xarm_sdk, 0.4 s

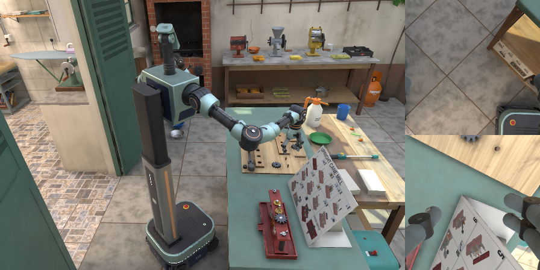R 424 -575 196, 0 1 -100, 97 -26 0, 65, tips 0 -41 146, 12 40 147, -12 40 147. L 535 480 260, 44 1 -90, 0 -100 -1, 126, tips 0 75 145, 12 -74 147, -12 -74 147. Base. Camera -723 -1251 1100, 52 67 -53, 77 -63 -4
right.set_servo_cartesian([423.7, -575.5, 195.6, 179.9, -0.7, 74.9])
right.set_gripper_position(435)
right.move_thumb(0.0, -41.3, 145.9)
right.move_index(11.5, 40.3, 146.9)
right.move_middle(-11.5, 40.4, 146.6)
left.set_servo_cartesian([535.3, 479.7, 260.4, -179.6, -26.4, -0.2])
left.set_gripper_position(850)
left.move_thumb(0.0, 75.1, 145.4)
left.move_index(11.5, -74.1, 146.5)
left.move_middle(-11.5, -74.1, 146.5)
base.move(0.0, 0.0, 0.0)

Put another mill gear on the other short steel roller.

right.set_servo_cartesian([433.0, -566.0, 197.7, 180.3, 0.1, 74.9])
right.set_gripper_position(438)
right.move_thumb(0.0, -41.5, 146.0)
right.move_index(11.5, 40.6, 147.0)
right.move_middle(-11.5, 41.0, 146.6)
left.set_servo_cartesian([544.6, 489.8, 251.3, -180.2, -25.9, 0.1])
base.move(77.4, 55.9, 10.4)
